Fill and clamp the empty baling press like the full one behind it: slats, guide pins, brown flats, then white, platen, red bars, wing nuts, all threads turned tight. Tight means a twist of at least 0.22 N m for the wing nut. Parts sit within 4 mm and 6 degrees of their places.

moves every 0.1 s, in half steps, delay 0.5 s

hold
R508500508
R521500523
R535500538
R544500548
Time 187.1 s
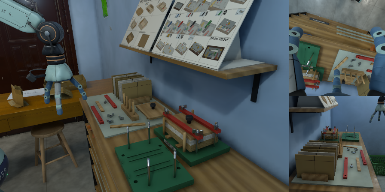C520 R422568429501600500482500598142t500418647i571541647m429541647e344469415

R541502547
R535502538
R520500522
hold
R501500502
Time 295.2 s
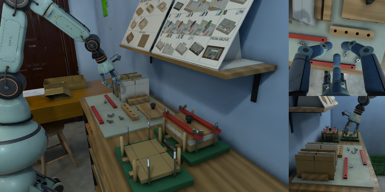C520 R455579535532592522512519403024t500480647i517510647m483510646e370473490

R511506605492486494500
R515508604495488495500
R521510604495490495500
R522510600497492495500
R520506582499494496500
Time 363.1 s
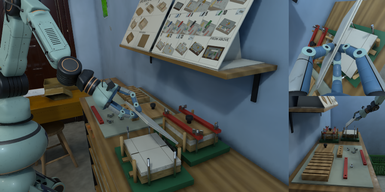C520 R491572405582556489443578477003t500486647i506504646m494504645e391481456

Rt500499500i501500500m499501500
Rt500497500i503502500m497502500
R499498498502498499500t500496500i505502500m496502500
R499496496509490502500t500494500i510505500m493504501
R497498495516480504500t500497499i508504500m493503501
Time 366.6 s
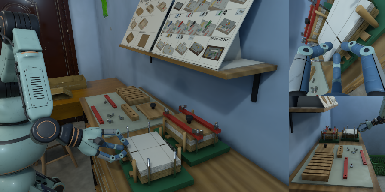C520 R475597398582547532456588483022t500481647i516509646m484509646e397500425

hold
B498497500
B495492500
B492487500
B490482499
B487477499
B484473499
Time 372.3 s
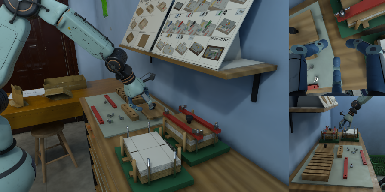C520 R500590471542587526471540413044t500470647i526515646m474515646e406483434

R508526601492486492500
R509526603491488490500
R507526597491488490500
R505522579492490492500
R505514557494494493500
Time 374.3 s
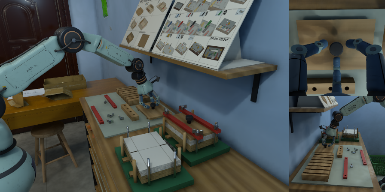C520 R507611522533593514491518402044t500470647i526515646m474515646e424516465

Rt500505500m503498500
Rt500505500i496498500m504498500
Rt500505500i496498500
Rt500505500i496498500m504498500
Rt500500499i496498500m499500500
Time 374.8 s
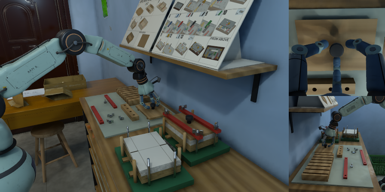C520 R507611522533593514492518402037t500474647i523514646m476513646e424517465

Rt500499499i496498500m499500500
Rt500506498i495497498m506496498
Rt500514495i487492493m516491493
Rt500518493i483490490m520489490
Rt500516493m519489490
hold
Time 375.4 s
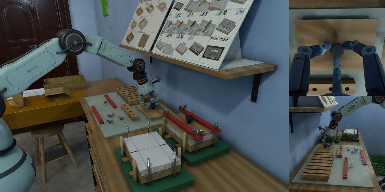C520 R507611522533593514492518402029t500478646i518511647m478512646e424517465

Ri483489490m518488490
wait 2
R481486491
R464468481
R459452463501502502500t500516493i482488489m519488490
R462444444499502504500t500518491i479486487m520489489
R468442426499502504500t500520490i477485484m523488487
R469442415499502504500t500521489i476484483m524488486
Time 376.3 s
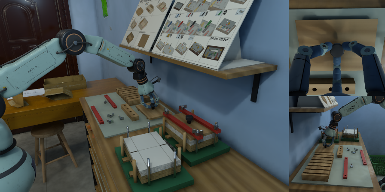C520 R506611521533593514491518402026t500481646i517511646m480511646e423515464

R470444409
R468446405499500502500
R470452404497500503500
R474454401
R480458400498502501500
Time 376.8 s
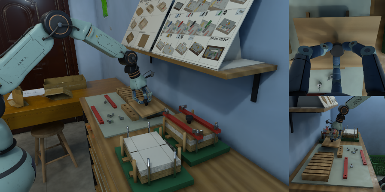C520 R496597506531594514490518402024t500481646i517511646m481510645e413496454

R483462397498502499500
R487466396i477483483
R488468393498500499500
R490476393499500496500
R492482392499502496500
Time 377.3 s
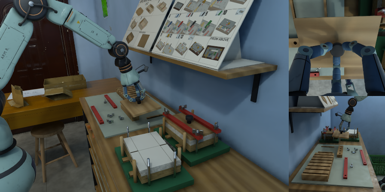C520 R488584479530594513489517402024t500481646i517511646m481510645e401481439

R494490392
R496496391500502500500
R497502389500504500500
R495506396500504500500
R496508416
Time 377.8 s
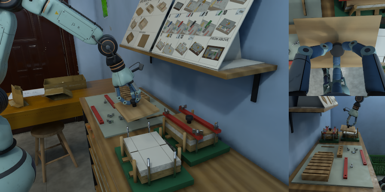C520 R484577447533593512489517402024t500481646i518510646m482510645e391474428

R498508438500502500500
R499504467
R499500490i477482483m523489487
hold
hold
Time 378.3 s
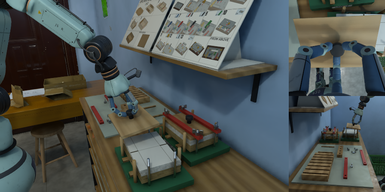C520 R483578422534593513487518403024t500481646i518510646m482510645e389473422

R520500489499500504500
R539502475498500509500
R557504464497502513500
R562504461497502513500
R557504464497502511500
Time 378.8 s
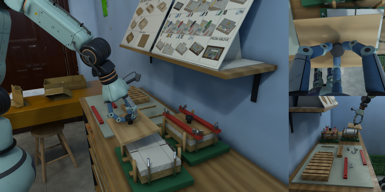C520 R484579418533593512486518403024t500481646i518510646m482511645e390473421

R546506471496502509500
R528514482i475484483m521487488
R511522493501500502500
R502528499
R500530500
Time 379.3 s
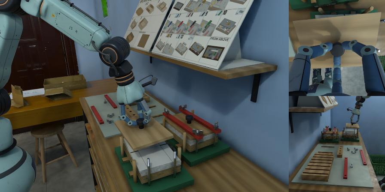C520 R498580408522597510483514402024t500481646i519509646m483511645e406480417

R498532501
R498528501
R500516500
hold
hold
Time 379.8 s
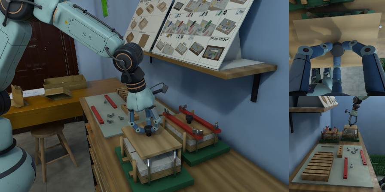C520 R501586406520597510483513402024t500481646i518510646m482511645e413485415

R498498501
R498500501
R500508500
R500516500
R500520500
R500518500t501516493i480487488m516490492
R500512500t500505498i493495497m506496498
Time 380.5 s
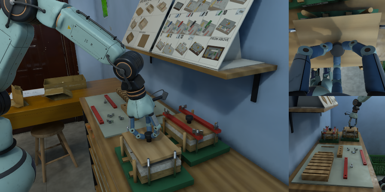C520 R500590406521597509483513402024t500481646i518510646m482511645e414486415

Rt500499500i501500500m499501500
R498500501t500497500i503501500m498502500
Rt500496500i504502500m496503500
Rt500491500i506504500m492505501
Ri506504500m494503501
